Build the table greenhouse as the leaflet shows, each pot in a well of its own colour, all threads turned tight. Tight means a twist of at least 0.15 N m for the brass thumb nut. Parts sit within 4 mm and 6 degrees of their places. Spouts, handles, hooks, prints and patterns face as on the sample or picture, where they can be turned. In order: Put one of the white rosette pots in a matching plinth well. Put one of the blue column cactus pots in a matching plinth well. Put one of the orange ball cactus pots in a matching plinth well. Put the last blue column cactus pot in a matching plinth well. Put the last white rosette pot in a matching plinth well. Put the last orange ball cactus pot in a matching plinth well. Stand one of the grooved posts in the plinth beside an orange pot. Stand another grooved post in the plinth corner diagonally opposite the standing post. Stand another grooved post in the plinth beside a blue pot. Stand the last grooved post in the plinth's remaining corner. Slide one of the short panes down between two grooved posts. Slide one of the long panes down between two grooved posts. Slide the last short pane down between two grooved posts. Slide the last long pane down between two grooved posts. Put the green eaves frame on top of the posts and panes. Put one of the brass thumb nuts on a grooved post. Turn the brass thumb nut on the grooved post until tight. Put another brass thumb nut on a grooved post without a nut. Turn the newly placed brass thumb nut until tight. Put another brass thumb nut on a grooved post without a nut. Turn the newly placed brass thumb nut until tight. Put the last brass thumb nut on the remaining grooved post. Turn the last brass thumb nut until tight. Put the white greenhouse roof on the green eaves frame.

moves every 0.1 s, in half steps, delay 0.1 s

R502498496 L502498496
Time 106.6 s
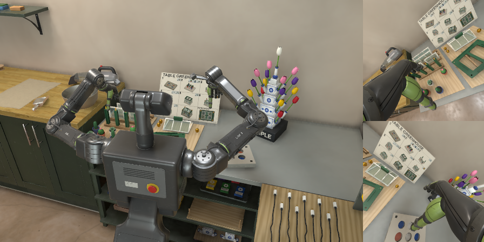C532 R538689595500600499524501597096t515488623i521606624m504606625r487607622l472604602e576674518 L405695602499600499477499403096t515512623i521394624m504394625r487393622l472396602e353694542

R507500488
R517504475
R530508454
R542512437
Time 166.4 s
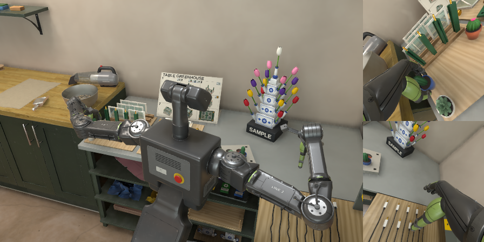C532 R627705496500600500555500584096t515488623i521606624m504606625r487607622l472604602e603686407 L363746636499600499451499413038t515481624i524428625m506429625r490460559l479461554e380698550

L503394499
L506390501r500499498l500499498
L510392502
L529402508
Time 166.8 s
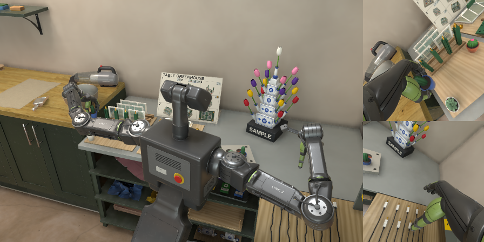C532 R627705496500600500555500584096t515488623i521606624m504606625r487607622l472604602e603686407 L364723636499600499451499413038t515481624i524428625m506429625r490458557l479460552e381693552

L559416514500504500500r499499499l500499499
L584442518500506500500e507498514
L600466521500506500500e504504510
L606486521500506500500
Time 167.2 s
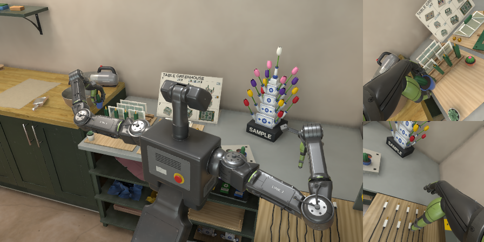C532 R627705496500600500555500584096t515488623i521606624m504606625r487607622l472604602e603686407 L377711639499600500448499414038t515481624i524428625m506429625r490458556l478459551e382691555

L609500520498506499500
L608508516498506499500
L610510512500508500500
L612512508501508498500
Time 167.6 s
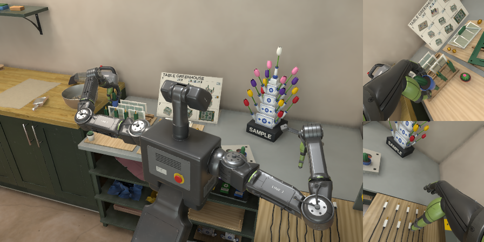C532 R627705496500600500555500584096t515488623i521606624m504606625r487607622l472604602e603686407 L400712643499600499445498417038t515481624i524428625m506429625r489458556l478459551e383691556

L611512506501506498500
L608512502500506500500
L609510499500506500500
L609510494500506500500
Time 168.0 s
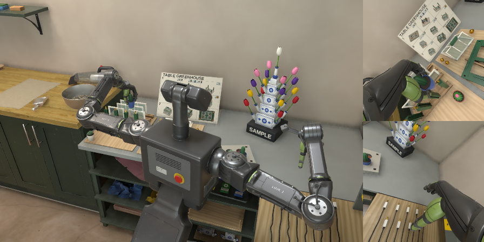C532 R627705496500600500555500584096t515488623i521606624m504606625r487607622l472604602e603686407 L424715644499600499440499420038t515481624i524428625m506429625r489458556l478459551e384690559

L606512491501506498500
L608512487501506498500
L607512484500508500500
L606512480500508500500
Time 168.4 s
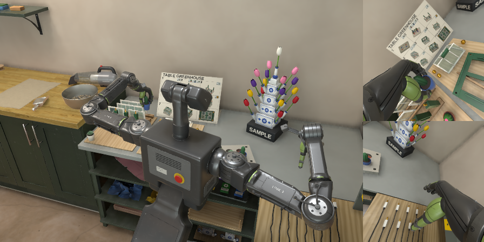C532 R628705496500600500555500584096t515488623i521606624m504606625r487607622l472604602e603686407 L450718641499600499436499423038t515481624i524428625m506429625r489458556l478459551e388687567

L604512475500506500500
L604512470500506500500
L603512468501506498500e533484536
L600512464501506498500e535480535
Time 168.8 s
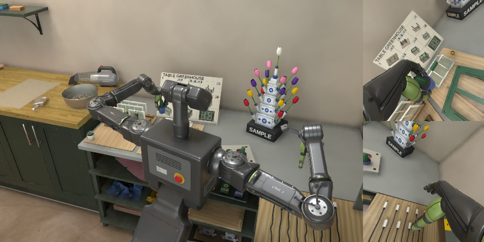C532 R628705496500600500555501584096t515488623i521606624m504606625r487607622l472604602e603685407 L472722635499600499432499426038t515481624i524428625m506429625r489458556l478459551e395684574

L600512460500508500500
L597514456500508500500
L597512452500506500500
L595512449500506500500
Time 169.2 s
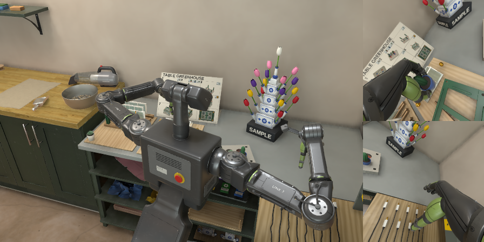C532 R628705496500600500555501584096t515488623i521606624m504606625r487607622l472604602e603686407 L491724627499600499429499430038t515481624i524428625m506429625r489458556l478459551e402682581

L593512446500506500500e559484540
L592512443501506498500e564482538
L586512441501506498500
L586512436500506500500
